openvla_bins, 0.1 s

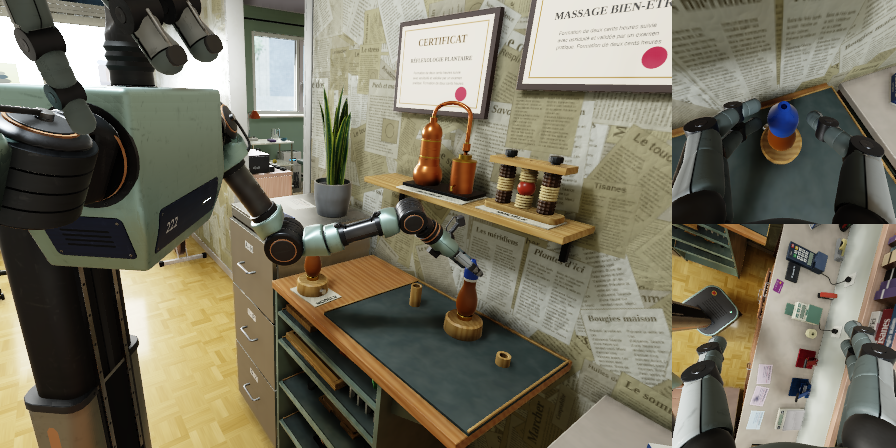R -132 -85 236, 39 84 37, 76 -7 -65, 126, tips 0 -75 146, 12 74 147, -12 74 147. L 356 111 1036, 74 56 37, 21 33 -92, 50, tips 0 34 145, 12 -33 147, -12 -33 147. Base. Camera 1497, 4 -95 -32

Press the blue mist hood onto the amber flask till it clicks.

128 128 128 128 128 128 255 128 128 128 128 128 128 128 128 128 121 120 124 128 128 128 130 128 128 128 128 128 128 128 128 128 128 128 128
